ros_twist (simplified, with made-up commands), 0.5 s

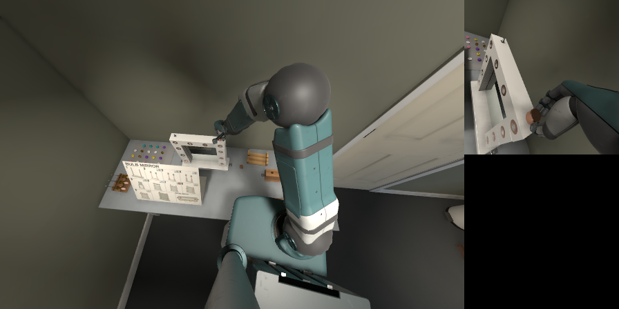R 449 346 349, -1 0 -100, 77 64 -1, 22, tips 12 27 124, 21 64 125, 4 64 125. Base. Head 12 62. Camera 4 189 1027, 46 10 -88, 22 -98 0

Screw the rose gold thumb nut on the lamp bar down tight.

twist: {linear: {x: -0.006, y: 0.005, z: 0.000}, angular: {x: 0.00, y: 0.00, z: 0.01}}
gripper: {position: 0.020}
thumb: {thumb_x: 0.001, thumb_y: 0.003, thumb_z: 0.001}
index: {index_x: 0.000, index_y: 0.000, index_z: 0.000}
middle: {middle_x: 0.000, middle_y: 0.002, middle_z: 0.000}
cmd_vel: {linear: {x: 0.000, y: 0.000}, angular: {z: 0.000}}
head: {pan: 0.00, tilt: 0.00}
